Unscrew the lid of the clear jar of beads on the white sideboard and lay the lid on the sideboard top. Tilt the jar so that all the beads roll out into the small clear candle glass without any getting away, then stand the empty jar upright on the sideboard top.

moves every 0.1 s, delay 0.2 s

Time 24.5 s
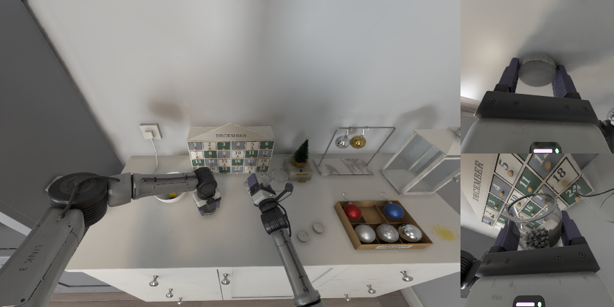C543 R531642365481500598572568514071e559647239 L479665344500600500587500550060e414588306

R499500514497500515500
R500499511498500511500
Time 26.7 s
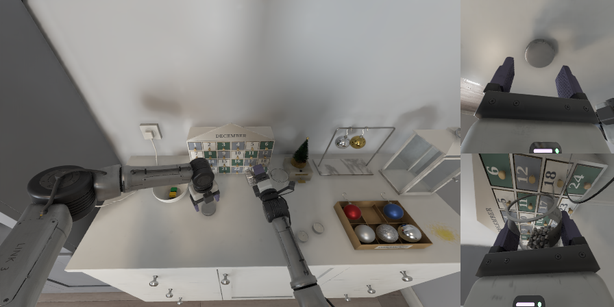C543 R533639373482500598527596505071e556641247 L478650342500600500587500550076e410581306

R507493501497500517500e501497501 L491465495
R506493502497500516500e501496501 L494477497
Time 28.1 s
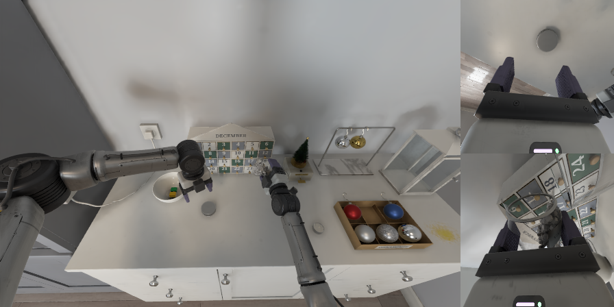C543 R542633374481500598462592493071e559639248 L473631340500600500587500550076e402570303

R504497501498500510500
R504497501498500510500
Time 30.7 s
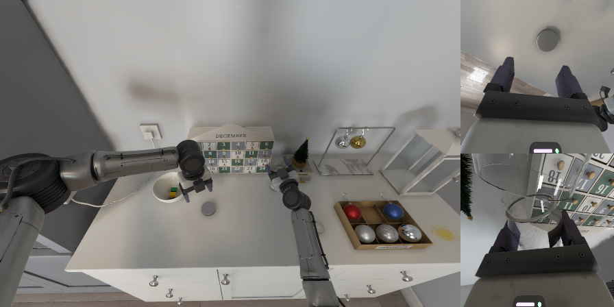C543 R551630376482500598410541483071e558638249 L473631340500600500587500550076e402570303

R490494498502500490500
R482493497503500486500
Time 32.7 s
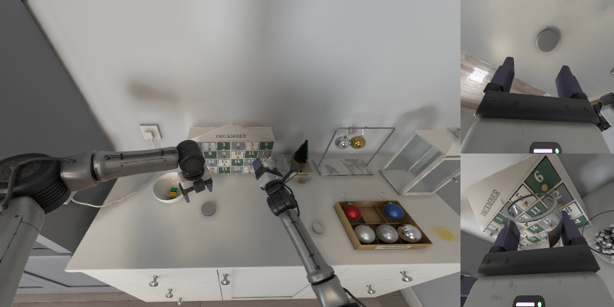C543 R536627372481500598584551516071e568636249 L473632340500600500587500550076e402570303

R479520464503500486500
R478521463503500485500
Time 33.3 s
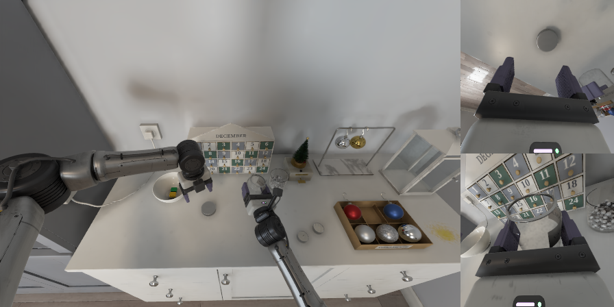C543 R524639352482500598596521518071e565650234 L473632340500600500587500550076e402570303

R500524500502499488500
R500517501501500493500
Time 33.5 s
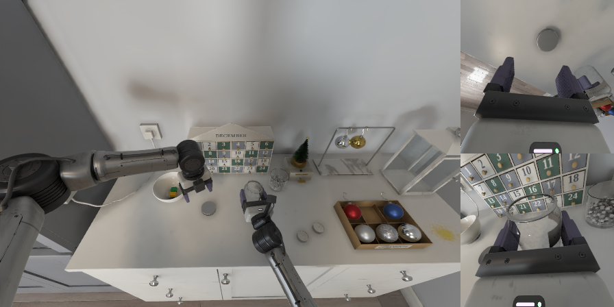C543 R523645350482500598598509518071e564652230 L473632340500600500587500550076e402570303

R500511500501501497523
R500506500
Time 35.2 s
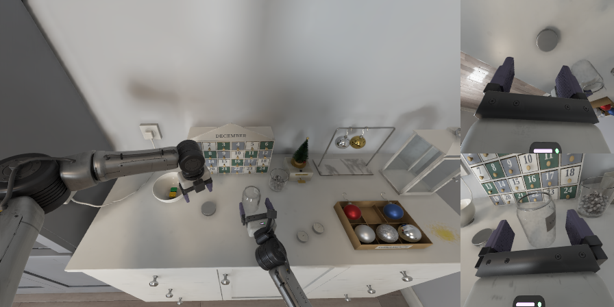C543 R526646337482500598598500518094e572656218 L473631340500600500587500550076e402570303

R504471481
R502481489
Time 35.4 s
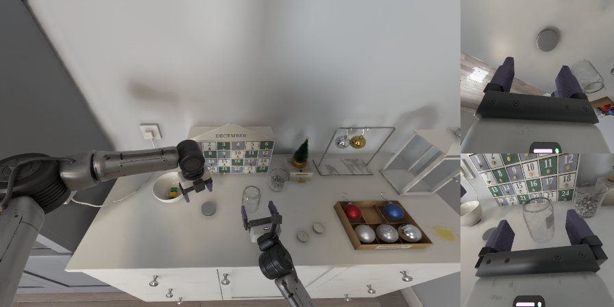C543 R526641332482501598598500518094e576656217 L473631340500600500587500550076e402570303

R500491495
R500497499
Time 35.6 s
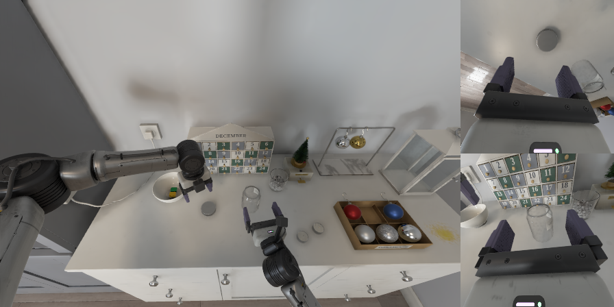C543 R527633326482501598598500518094e581654216 L473631340500600500587500550076e402570303

hold
hold
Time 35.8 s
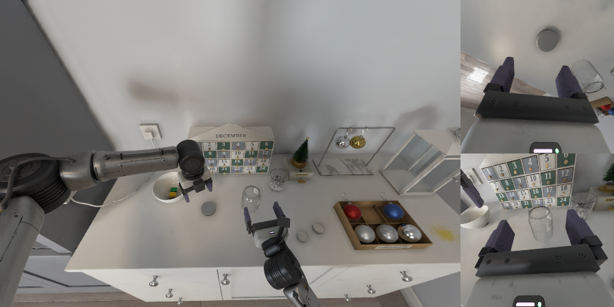C543 R527632326482500598598500518094e582654216 L473631340500600500587500550076e402570303

hold
hold
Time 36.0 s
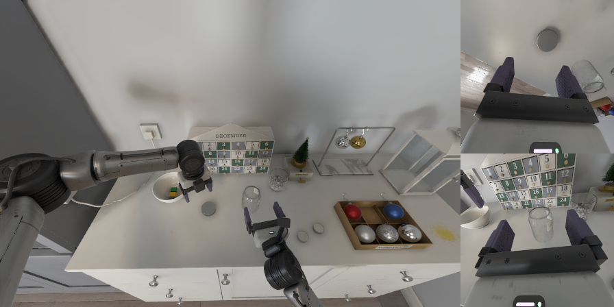C543 R527632326482500598598500518094e582654216 L473631340500600500587500550076e402570303

hold
hold
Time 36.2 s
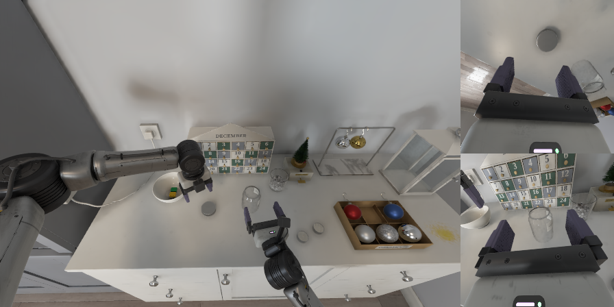C543 R527632326482500598598500518094e582654216 L473631340500600500587500550076e402570303

hold
hold
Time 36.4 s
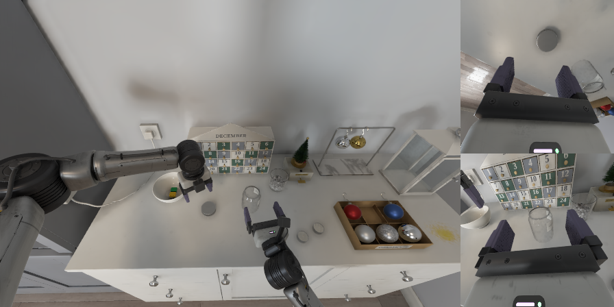C543 R527632326482500598598500518094e582654216 L473631340500600500587500550076e402570303

hold
hold
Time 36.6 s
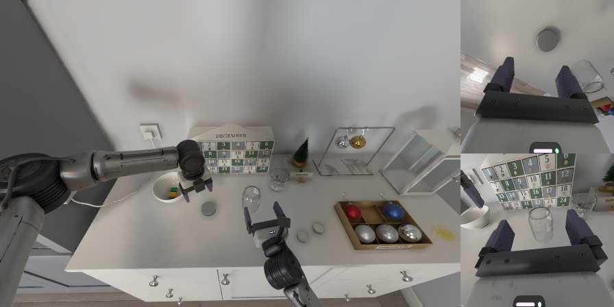C543 R527632326482500598598500518094e582654216 L473631340500600500587500550076e402570303

done
